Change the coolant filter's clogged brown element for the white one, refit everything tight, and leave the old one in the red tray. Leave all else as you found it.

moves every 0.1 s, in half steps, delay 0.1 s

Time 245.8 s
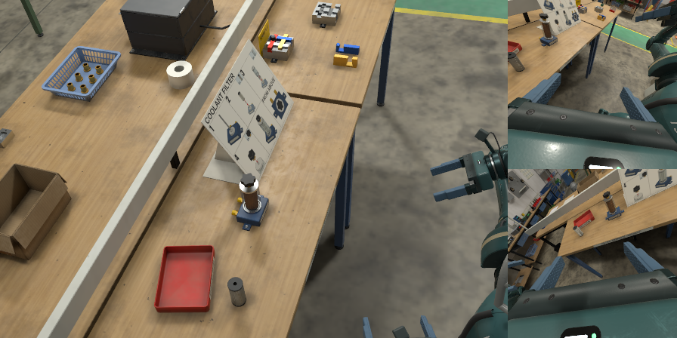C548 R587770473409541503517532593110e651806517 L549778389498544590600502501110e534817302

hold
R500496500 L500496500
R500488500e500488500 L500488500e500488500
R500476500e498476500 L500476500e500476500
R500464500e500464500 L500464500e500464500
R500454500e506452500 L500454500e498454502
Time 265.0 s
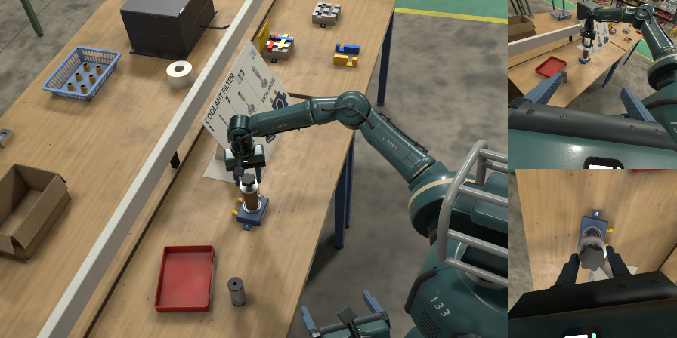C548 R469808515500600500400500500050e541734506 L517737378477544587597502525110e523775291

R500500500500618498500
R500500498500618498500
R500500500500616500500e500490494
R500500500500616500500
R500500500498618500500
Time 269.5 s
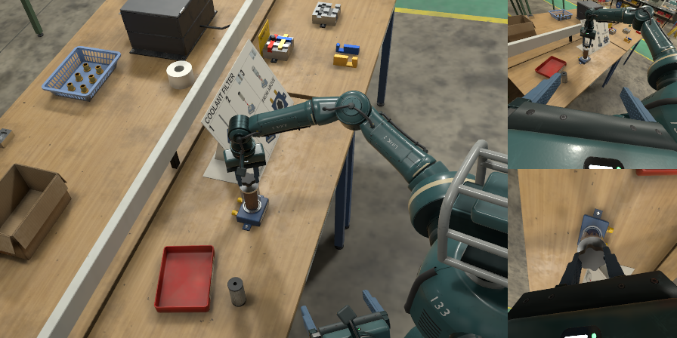C548 R469808515500600501404501472039e541735508 L517736378477544587597502525110e523775291

R502500498498384500500
R502500498498392500500
R502500498498432500500
hold
hold
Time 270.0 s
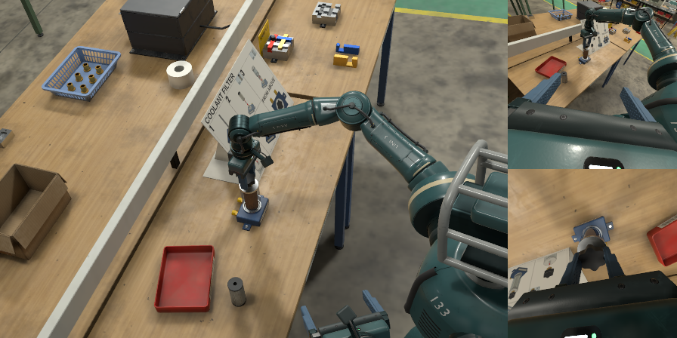C548 R469808515500600501458501409039e542736508 L517737378477544587597502525110e523775291

hold
R502500500498500500511
hold
hold
hold
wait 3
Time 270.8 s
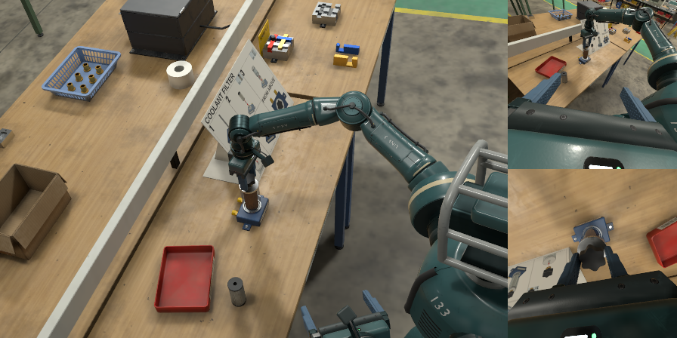C548 R469808515500600501458500409049e542736508 L517737378477544587597502525110e523775291

hold
R500500500500526500500
R500500500500574498500
R498500498498606498500e498498496
R498498498500616500500
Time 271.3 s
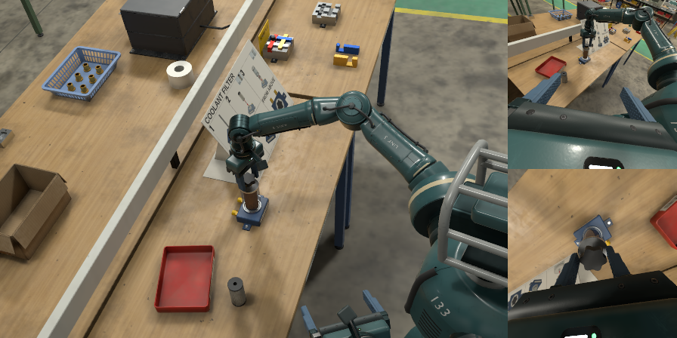C548 R469808515500600500428500430050e542736508 L517736378477544587597502525110e523775291

R500500500500618500500
R500500500500616500500
R500500500500616498500
R500500500500618498500
R500498500500618500500
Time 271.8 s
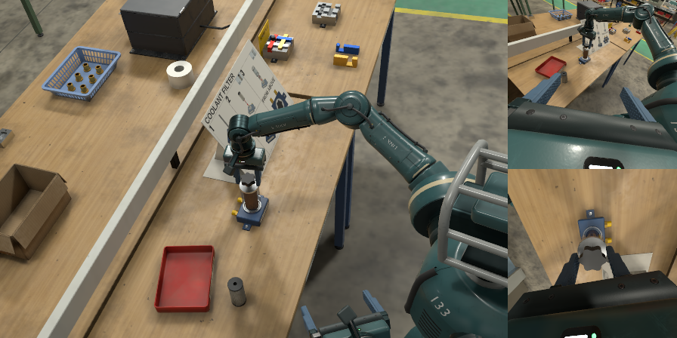C548 R469808515501600500405500532050e541733506 L517737378477544587597502525110e523775291

R500500500500618500500
R498500500500616500500e496494494
R498500500500616500500
R500500500500616500500
R500500498500616498500
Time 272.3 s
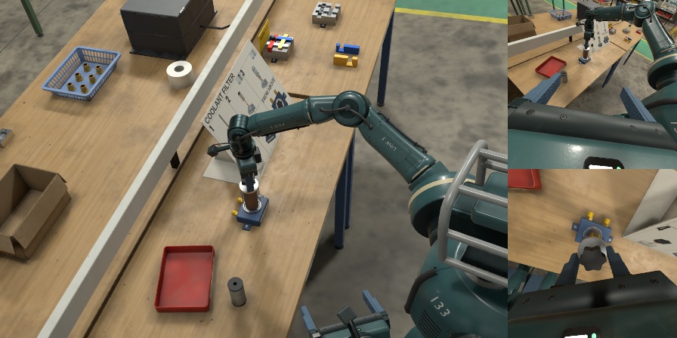C548 R469808515500600500486500599050e540730504 L517737378477544587597502525110e523775291

R500500498498618498500
R500500500500616500500
R500500500500616500500e498494496
R500500500500616500500
R500500500500618498500e498502500
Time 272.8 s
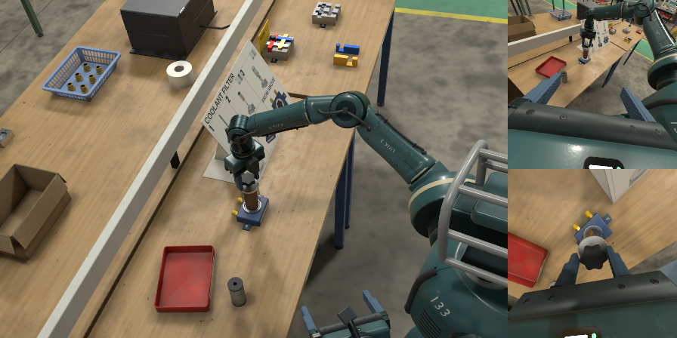C548 R469808515500600500582500557050e538727501 L517736378477544587597502525110e523775291

R500500500500616498500e502504504
R500500502498618500500e502502502
R500500500498618500500e502500502
R500500498500608498500
R500502498500592498500e498498496
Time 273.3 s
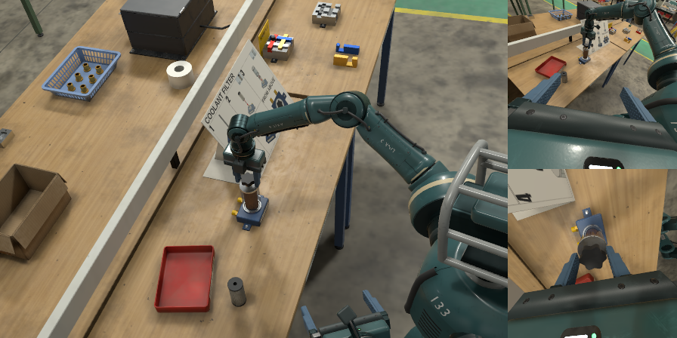C548 R469807515500600500588500453050e538727501 L517736378477544587597502525110e523775291

R500500500500570500500e502504504
R502500502500544500500
R500500500500522500479
R500500500500508500500
hold
